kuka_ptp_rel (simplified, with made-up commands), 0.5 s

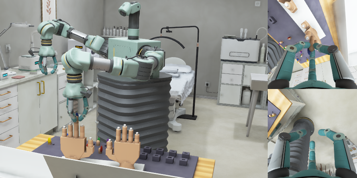R joints 124 55 -112 116 -104 106 -29, 418 -282 306, 0 1 -100, -61 -79 0, 39, tips 0 -28 146, 24 14 146, -24 14 147. L joints 89 43 -79 68 -139 126 17, 586 362 230, -3 2 -100, 80 60 -1, 11, tips 0 11 145, 13 -7 146, -12 -7 146. Torso joints 479. Base. Camera 1232 1550 653, -61 -77 -22, -79 61 4

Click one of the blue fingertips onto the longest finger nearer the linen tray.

R: PTP_REL {A1 -0.03, A2 -0.07, A3 0.00, A4 -0.08, A5 0.01, A6 -0.01, A7 -0.02}
L: PTP_REL {A1 -1.38, A2 0.21, A3 0.48, A4 0.10, A5 0.05, A6 -1.27, A7 0.55}
L: GRIP(11.5)
L: SET_thumb({thumb_x 0.0, thumb_y 0.0, thumb_z 1.0})
